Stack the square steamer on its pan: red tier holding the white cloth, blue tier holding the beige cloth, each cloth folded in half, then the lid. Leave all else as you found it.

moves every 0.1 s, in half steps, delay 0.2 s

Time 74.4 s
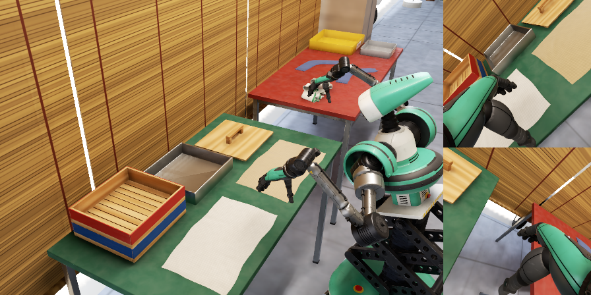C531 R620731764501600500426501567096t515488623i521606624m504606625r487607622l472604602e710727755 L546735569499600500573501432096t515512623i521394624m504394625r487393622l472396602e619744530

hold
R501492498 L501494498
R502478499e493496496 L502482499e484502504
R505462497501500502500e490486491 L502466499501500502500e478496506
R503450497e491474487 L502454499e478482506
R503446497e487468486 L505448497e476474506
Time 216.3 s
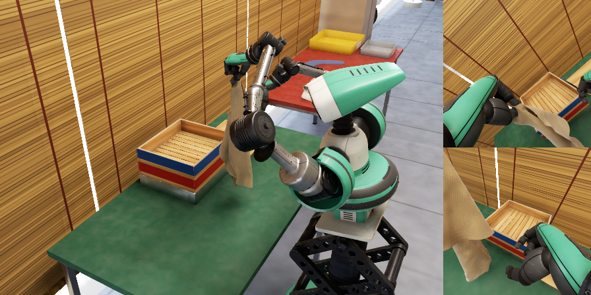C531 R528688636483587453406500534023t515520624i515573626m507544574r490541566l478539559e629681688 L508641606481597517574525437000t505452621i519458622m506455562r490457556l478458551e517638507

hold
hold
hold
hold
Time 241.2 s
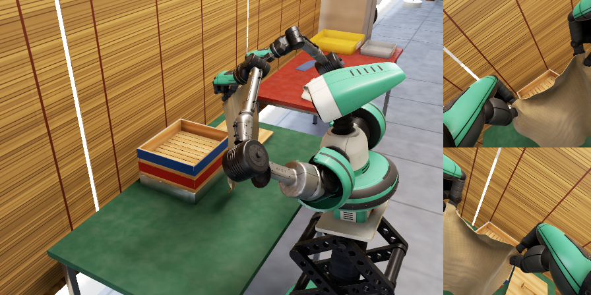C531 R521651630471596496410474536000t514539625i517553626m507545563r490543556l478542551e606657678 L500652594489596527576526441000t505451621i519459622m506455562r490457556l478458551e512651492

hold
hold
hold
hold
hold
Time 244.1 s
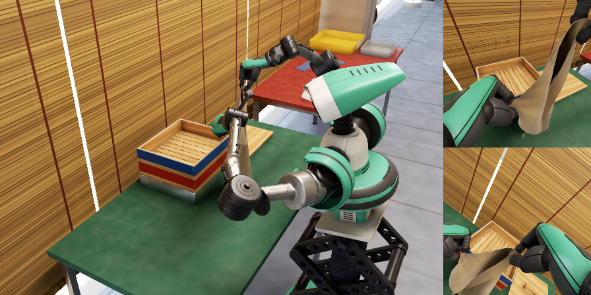C531 R516657622473596501410474535000t514539625i517553626m507545563r490543556l478542551e600654674 L505692603535579550580502440000t505452621i519459622m506455562r490457556l478458551e508674481

Lt506526503i497472504m500500507r500503507l501503506
Lt510530503i496464504m500501509r500502508l501502507
R500500500 Lt512528502i498468501m500500502
Lt505510501i499489500m500500502r500500502l500500502
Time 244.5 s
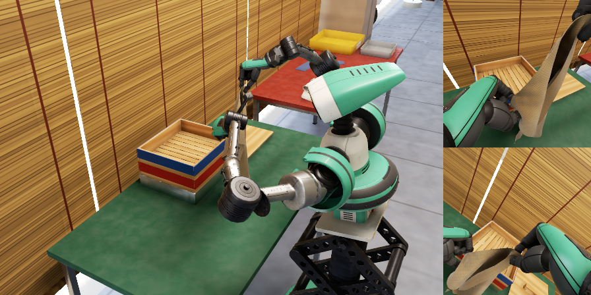C531 R517657622473596501410474535000t514539625i517553626m507545563r490543556l478542551e600654674 L505692603535579551580503440013t511473624i516435625m506456570r490460563l479461557e508674481

Lt501501500i500499500m500500502r500500501l500500501
Lt498496500i500504501
hold
Li500502500
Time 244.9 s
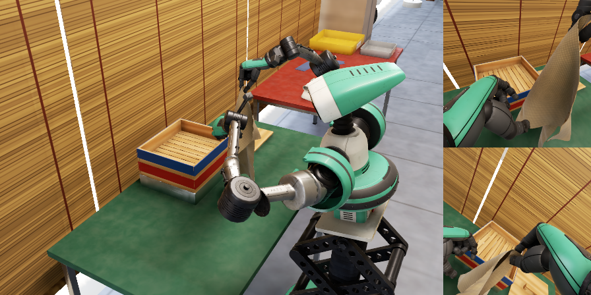C531 R516657622473596501410474535000t514539625i517553626m507545563r490543556l478542551e600654674 L505692603535579551580503440027t516482624i515424625m506456573r490460566l478461559e508674481

L499500498i500501500
L497500495
L497498495
L498498493
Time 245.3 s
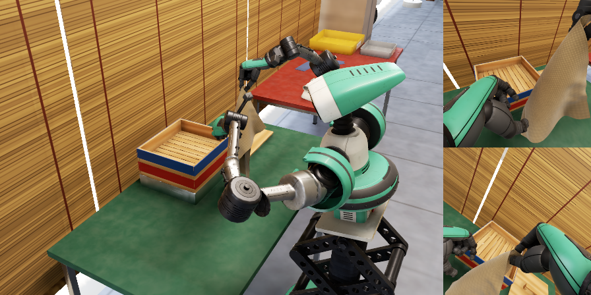C531 R516657622473596501410474535000t514539625i517553626m507545563r490543556l478542551e600654674 L505692603535579551580503440025t515481624i515425625m506456574r490460566l478461560e508674480

L494500486
L489500478
L483498464
L478500452
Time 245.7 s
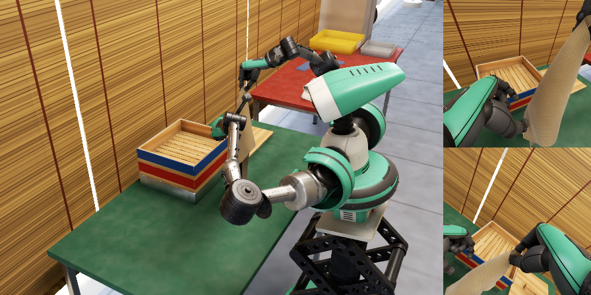C531 R516657622473596501410474535000t514539625i517553626m507545563r490543556l478542551e600654674 L503692600535579551580503440025t515481624i515425625m506456574r490460566l478461560e510676478

L473500447
L473498447
L477498454
L482500466
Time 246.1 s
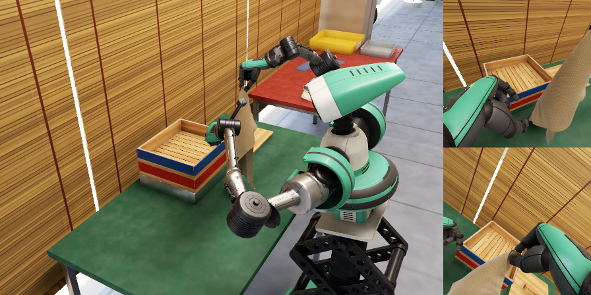C531 R516657622473596501410474535000t514539625i517553626m507545563r490543556l478542551e600654674 L498691589535579551580503440025t515481624i515425625m506456574r490460566l478461560e516680469

L490500483
hold
hold
hold
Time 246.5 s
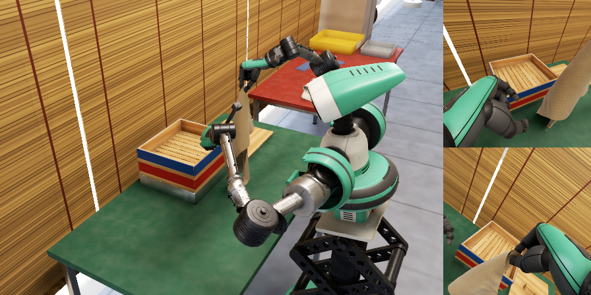C531 R516657622473596501410474535000t514539625i517553626m507545563r490543556l478542551e600654674 L496692584535579551580503440025t515481624i515425625m506456574r490460566l478461560e518682467

hold
hold
hold
hold
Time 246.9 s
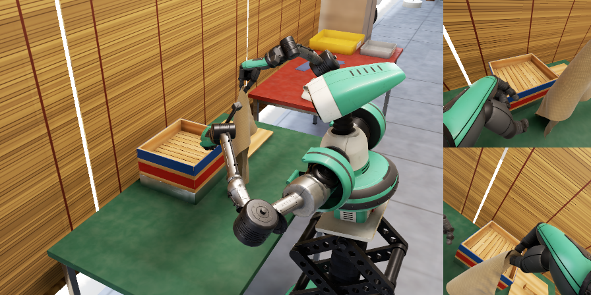C531 R516657622473596501410474535000t514539625i517553626m507545563r490543556l478542551e600654674 L496692584535579551580503440025t515481624i515425625m506456574r490460566l478461560e518682467

hold
hold
hold
hold
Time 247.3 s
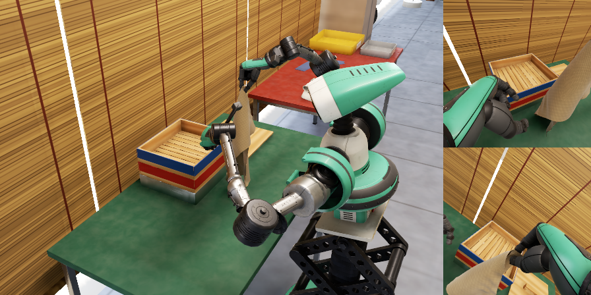C531 R516657622473596501410474535000t514539625i517553626m507545563r490543556l478542551e600654674 L496692584535579551580503440025t515481624i515425625m506456574r490460566l478461560e518682467

hold
hold
hold
hold
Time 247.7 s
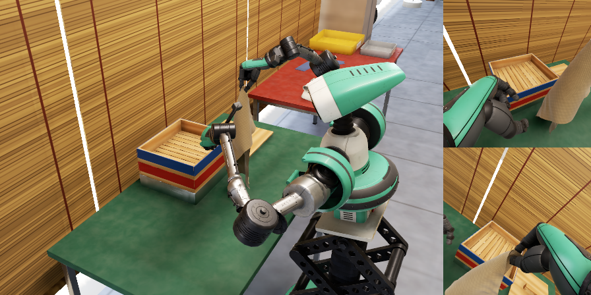C531 R516657622473596501410474535000t514539625i517553626m507545563r490543556l478542551e600654674 L496692584535579551580503440025t515481624i515425625m506456574r490460566l478461560e518682467

hold
hold
hold
hold
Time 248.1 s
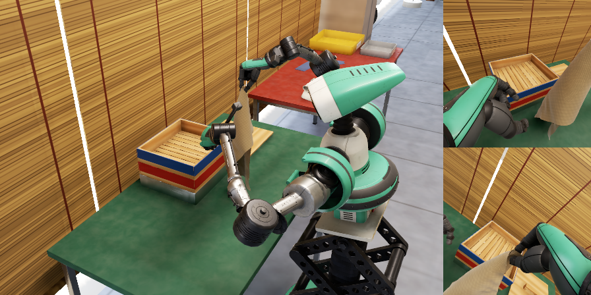C531 R516657622473596501410474535000t514539625i517553626m507545563r490543556l478542551e600654674 L496692584535579551580503440025t515481624i515425625m506456574r490460566l478461560e518682467

hold
hold
hold
hold
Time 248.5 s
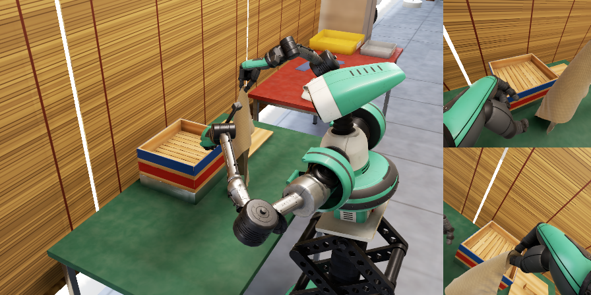C531 R516657622473596501410474535000t514539625i517553626m507545563r490543556l478542551e600654674 L496692584535579551580503440025t515481624i515425625m506456574r490460566l478461560e518682467

hold
hold
hold
hold
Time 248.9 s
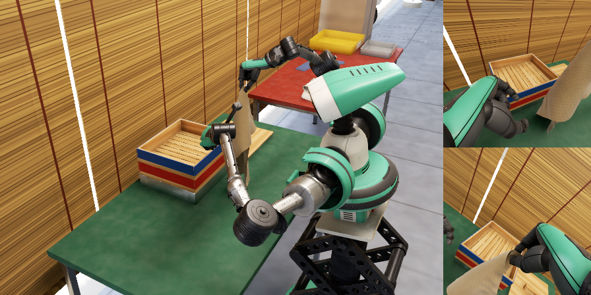C531 R516657622473596501410474535000t514539625i517553626m507545563r490543556l478542551e600654674 L496692584535579551580503440025t515481624i515425625m506456574r490460566l478461560e518682467

hold
hold
hold
hold
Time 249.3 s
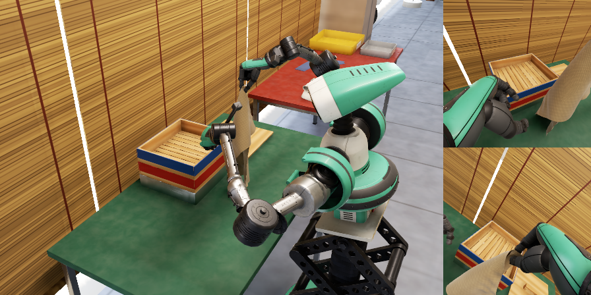C531 R516657622473596501410474535000t514539625i517553626m507545563r490543556l478542551e600654674 L496692584535579551580503440025t515481624i515425625m506456574r490460566l478461560e518682467

hold
hold
hold
hold
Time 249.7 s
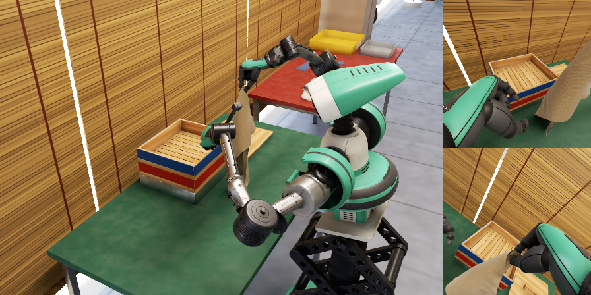C531 R516657622473596501410474535000t514539625i517553626m507545563r490543556l478542551e600654674 L496692584535579551580503440025t515481624i515425625m506456574r490460566l478461560e518682467

hold
hold
hold
hold
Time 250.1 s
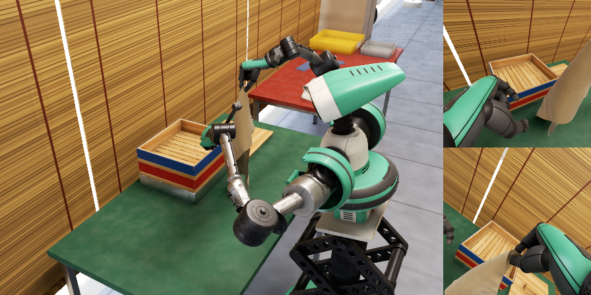C531 R516657622473596501410474535000t514539625i517553626m507545563r490543556l478542551e600654674 L496692584535579551580503440025t515481624i515425625m506456574r490460566l478461560e518682467

R501498498500496500500 L499500502500502500500
R502496499500492500500 L499500504500504500500
R503496497500488500500 L498500506500506500500
R504494495500484500500 L498500506500506500500
R505494495500480500500 L498500508498508501500
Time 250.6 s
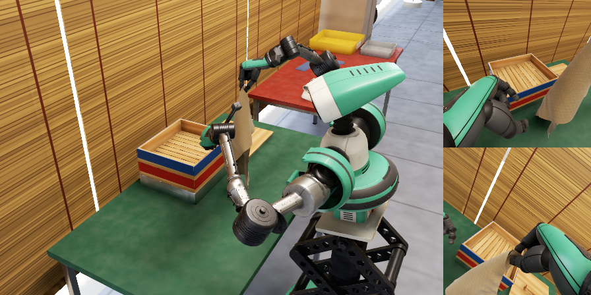C531 R517657622473596500408474530000t514539625i517553626m507545563r490543556l478542551e601655675 L495692585537579550578503438025t515481624i515425625m506456574r490460566l478461560e517682467

R506492493500476500500 L497500510498508501500
R506492493500474500500 L497500512500510500500
R506490493500472500500 L495502511500512500500e493492510
R507492491500472500500 L497502512498512501500e490488512
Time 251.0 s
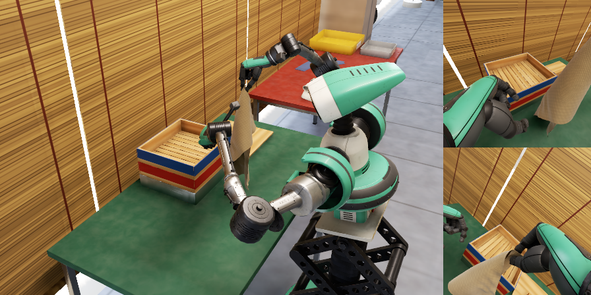C531 R518656620473596496405474517000t514539625i517553626m507545563r490543556l478542551e601658677 L495692587539580547575502434025t515481624i515425625m506456574r490460566l478461560e515681470

R507492491500472500500 L497500512498512501500
R508492492498470499500 L497502512498512501500
R507492491498470499500 L497502512499512502500
R507490491500472500500 L497500512500510500500
